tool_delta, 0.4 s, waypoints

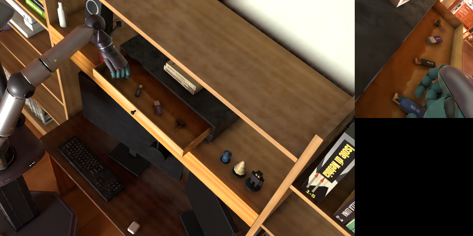R -99 1340 1122, 1 100 1, 74 0 -68, 15, tips 17 26 106, 17 68 108, 6 44 74, -10 40 66, -21 40 59. Camera 2909, 8 82 57, 99 -10 0

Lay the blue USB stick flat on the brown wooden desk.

R499500510500499500501t500499501i500501500m500500500r500500500l500500500
